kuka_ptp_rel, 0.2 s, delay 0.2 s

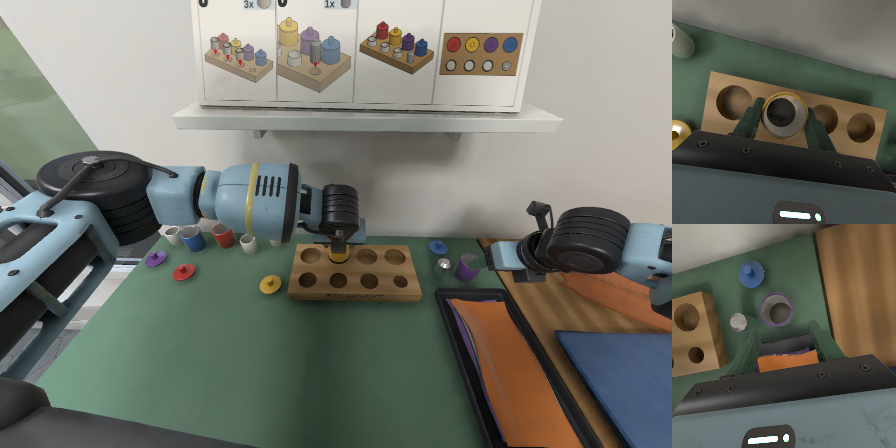R joints 126 60 -110 115 67 -60 56, 550 -290 100, 46 5 -89, 11 -99 0, 66. L joints 119 19 -104 95 -116 74 -91, 586 60 83, 46 5 -89, 11 -99 0, 54. Torso joints 414. Base. Head 8 42. Camera 193 12 508, 74 10 -67, 14 -99 0

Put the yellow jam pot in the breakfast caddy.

L: PTP_REL {A1 -0.54, A2 -0.10, A3 -0.31, A4 -0.25, A5 -0.56, A6 -0.41, A7 0.19}
L: GRIP(47.6)
